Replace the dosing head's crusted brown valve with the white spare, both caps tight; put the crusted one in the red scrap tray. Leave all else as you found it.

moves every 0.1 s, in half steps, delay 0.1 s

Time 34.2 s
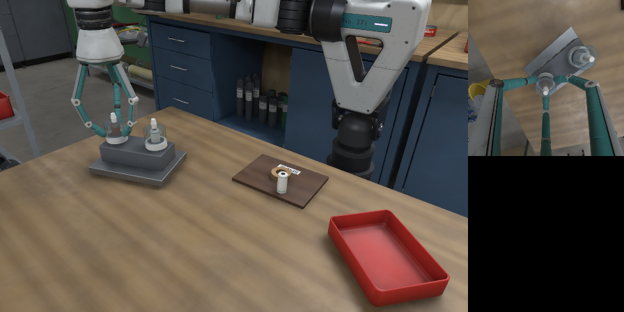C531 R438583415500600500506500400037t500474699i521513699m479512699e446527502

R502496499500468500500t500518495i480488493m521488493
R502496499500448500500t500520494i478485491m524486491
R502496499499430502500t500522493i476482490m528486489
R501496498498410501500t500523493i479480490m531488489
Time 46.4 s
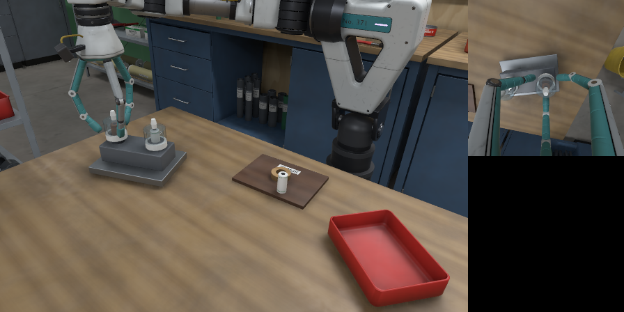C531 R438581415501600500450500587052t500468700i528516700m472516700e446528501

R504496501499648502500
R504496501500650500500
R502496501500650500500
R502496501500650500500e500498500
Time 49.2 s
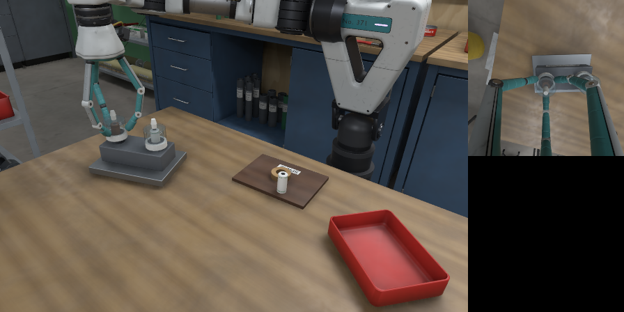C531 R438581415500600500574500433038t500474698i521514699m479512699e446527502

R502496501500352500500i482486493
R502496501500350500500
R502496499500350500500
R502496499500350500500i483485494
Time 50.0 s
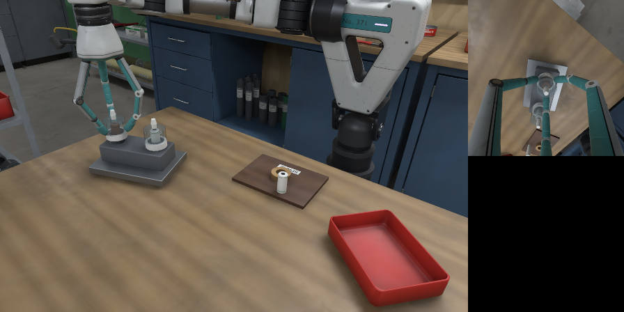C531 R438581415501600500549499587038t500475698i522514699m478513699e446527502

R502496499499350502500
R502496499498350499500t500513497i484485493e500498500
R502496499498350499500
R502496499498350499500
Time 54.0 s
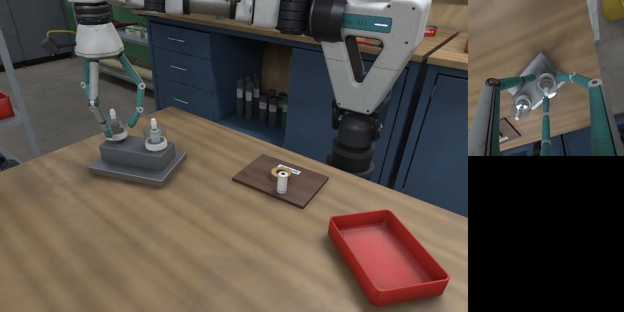C531 R438581415500600500505500600052t500468699i528516699m472516699e446527502

hold
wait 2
R504496501500498500500t500504500i496498500m504498500
R504496501500492500500
R504498501500484500500t500504500i496498500m504498500
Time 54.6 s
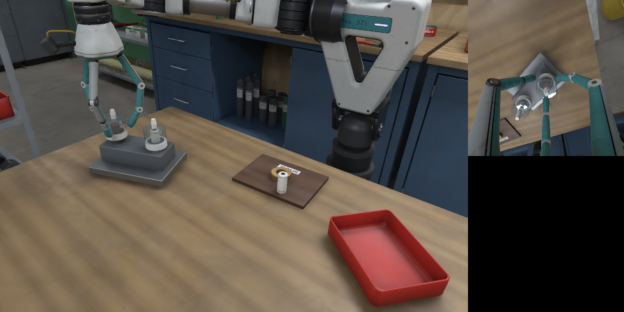C531 R438580415501600500505500600048t500470699i526515699m474515699e446527502

R504498499500474500500t500504500i497498500m503498500
R502498499499456502500t500506499i492495498m509495498
R502496499499434502500t500515496i480488494m520489494
R502496501500406500500t500518494i476485491m526487491
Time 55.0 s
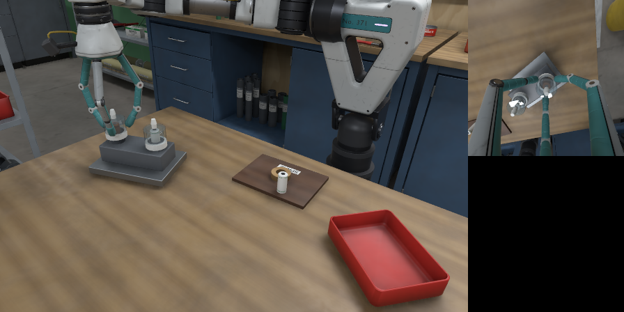C531 R438580415500600500486500599040t500475699i523514699m476513699e446527501

R502496501500386500500t500515495i479487492m524489492e500498500
R502494501500372500500t500512496i482488493m522492493
R502494501500368500500t500511497i484489494m521493494
R502494501500366500500t500511497m521494494
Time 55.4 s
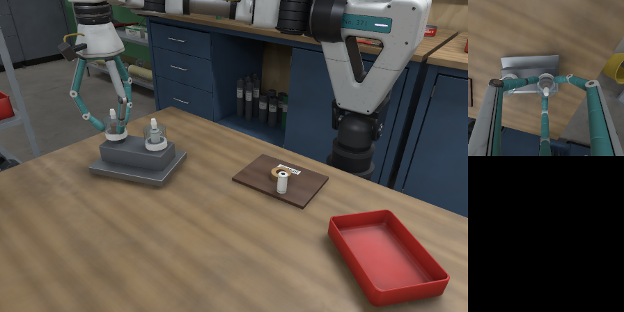C531 R438580415500600500427500568038t500476698i521513699m476511699e446527501

R502494501498366499500t500512497i483489494m523493493
R502492501498366499500
R500492500498366499500e500500500
R501492498499366502500e501494498
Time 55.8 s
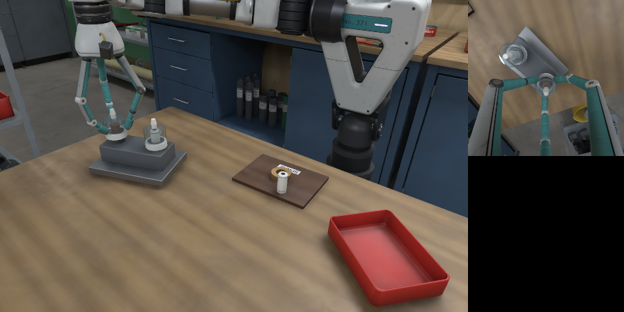C531 R438580415501600500400501495038t500475698i522513699m476511699e445528501

R501492498499366502500t500513496m523495493
R502492499500364500500
R502496499500372500500i480490494m521493494
R504496501500410500500t500513497i476489492m521489493
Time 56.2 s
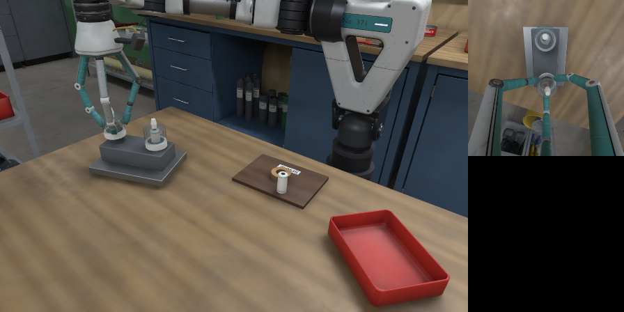C531 R438579415500600500435500424038t500477698i524512699m479514699e446527501

R504496501500454500500t500514496i473488491m522487492
hold
Ri474488491m523489492
hold
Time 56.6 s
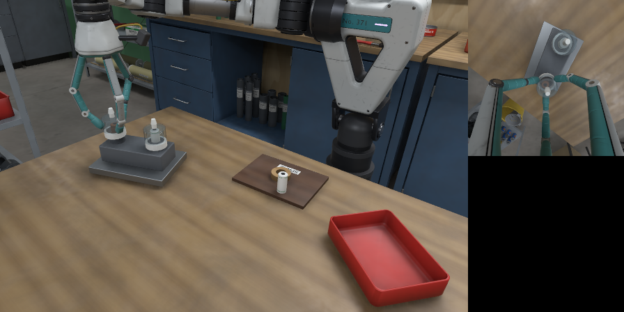C531 R438579415500600500460500409038t500477698i523513699m478512699e446528501

R504492501t500513497
R504464501
R507438506
R520442532i475489492
R539472564t500512497i476490492m522490493
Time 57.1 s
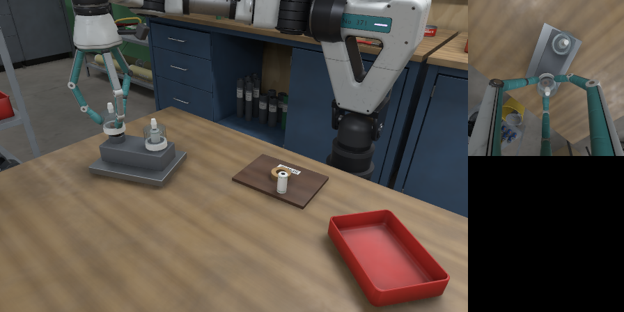C531 R438575415500600500459500409038t500477698i523513699m478513699e446526500

R549520589
R553554597t500511497i477490492m522491493
R552578594e517534610
R552586586e521528601
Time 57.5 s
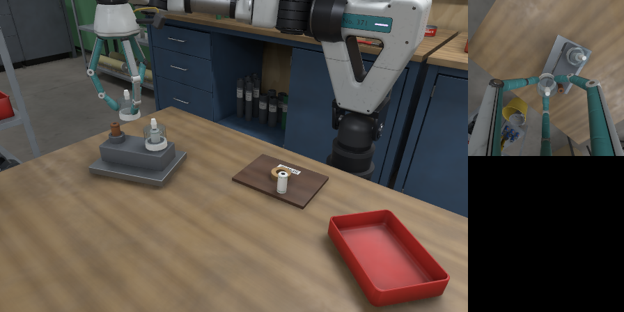C531 R445576428500600500459500409038t500477698i523514699m478513699e446528513

R545584574
R536578559
R523564537
R514550518i476490492
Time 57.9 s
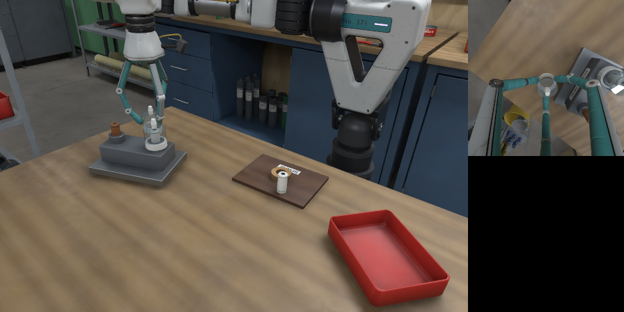C531 R452591441500600500459500409038t500477698i523514699m478513699e450533529

R507530506
hold
hold
hold
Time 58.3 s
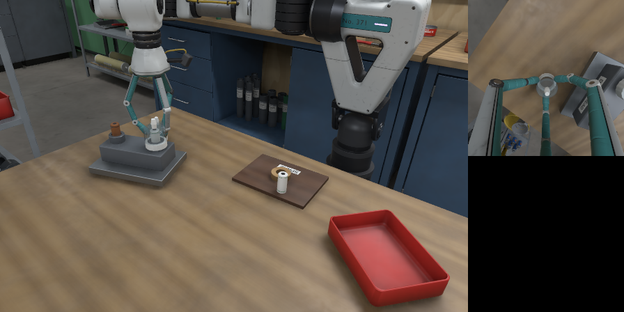C531 R453597444500600500459500409038t500476698i523514699m478513699e451535532

R502500501t500506499i488495497m512495497
Rt500499500i500500501m500500501
Ri501500500m499500500
R502498501t500498500i501501500m499501500
R502496501t500498500i501501500m499501500
R504490501t500497500i502501500m498501500
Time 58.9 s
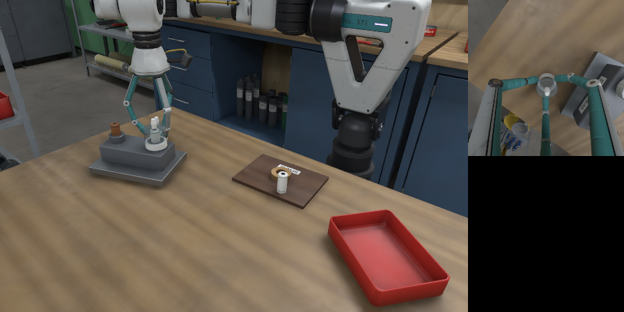C531 R453598444500600500459500409042t500475698i525514699m476513699e451535532

R504468499t500497500i503502500m497502500
R502444499
R498416491t500497501m498502500
R492402481500502500500t500497501
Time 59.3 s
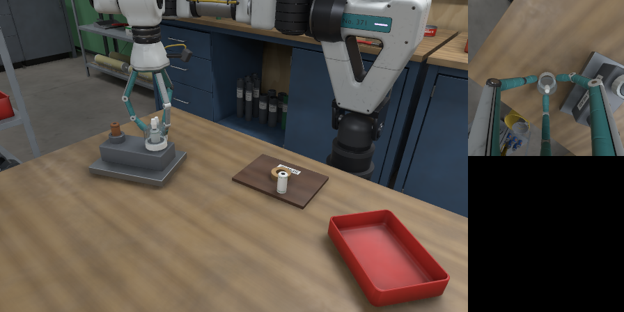C531 R453594444500600500459500409049t500471698i528516699m473515699e451534531

R479408455500506500500t500497501m499501500
R467426429500510500500e480474420
R455448410502512501500t500498500e479470406
R451460402499514502500t500499500e484472405
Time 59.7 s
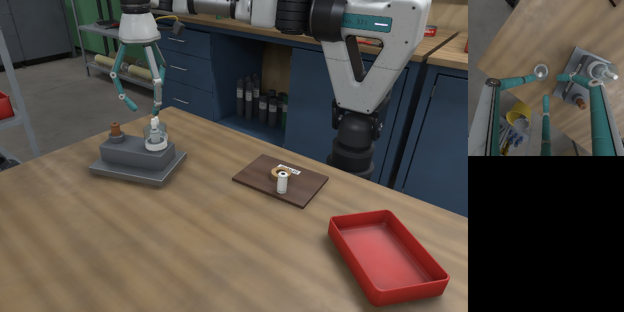C531 R450579437501600500457500410053t500468699i528517699m472516699e448530523

R454472407499512502500m499500500
R459484419499510502500
R469496436499508502500
R479506453
